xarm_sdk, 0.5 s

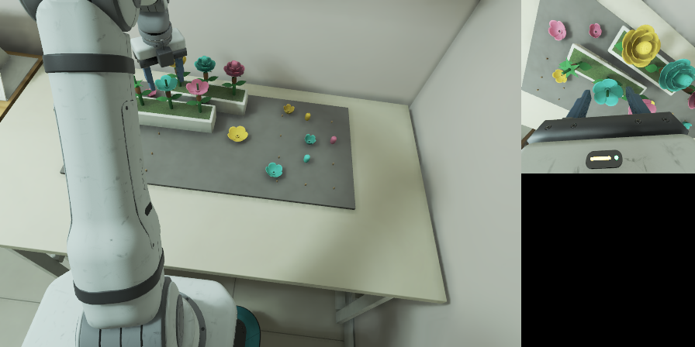R 628 119 159, 0 0 -100, 59 -81 0, 64. Base. Camera 13 -130 738, 54 -2 -84, 9 -99 8
arm.set_servo_cartesian([628.2, 119.3, 158.8, -179.9, -0.2, 35.9])
arm.set_gripper_position(497)
base.move(0.0, 0.0, 0.0)

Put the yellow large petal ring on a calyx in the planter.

arm.set_servo_cartesian([625.3, 99.9, 188.1, -179.8, -0.1, 38.4])
arm.set_gripper_position(531)
base.move(0.1, 0.0, 0.0)
